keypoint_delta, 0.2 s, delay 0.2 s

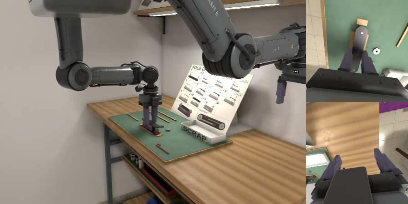R 466 228 780, 0 100 0, 51 0 -86, 94. L -11 389 1062, 0 100 0, 86 0 51, 28. Base. Camera 452, 0 28 96, 100 0 0

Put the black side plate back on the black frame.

R500500500 L500506500496500498503500503 B500500500
